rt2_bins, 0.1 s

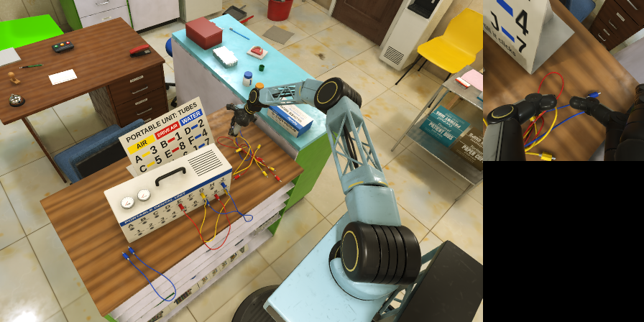R 881 -367 95, 39 20 -90, 61 -79 9, 20, tips 0 -23 158, 30 125 157, 0 20 160, -30 121 160. Base. Camera 147 449 1303, 36 -47 -80, -70 -71 9

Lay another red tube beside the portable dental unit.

0 128 128 123 128 128 128 221 128 128 128 128 128 128 128 128 128 128 128 128 128 128 128
